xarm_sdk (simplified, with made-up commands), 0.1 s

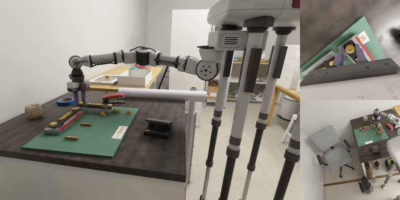R 922 21 57, 1 0 -100, -44 -90 0, 33. Base. Camera 436 917 404, 10 -94 -33, -99 -11 1
arm.set_servo_cartesian([922.4, 21.1, 57.2, -180.0, -0.7, -26.2])
arm.set_gripper_position(253)
base.move(0.0, 0.0, 0.0)

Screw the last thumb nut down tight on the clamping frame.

arm.set_servo_cartesian([922.4, 21.1, 58.2, -180.4, -0.5, 1.3])
base.move(-0.2, -0.1, 0.0)
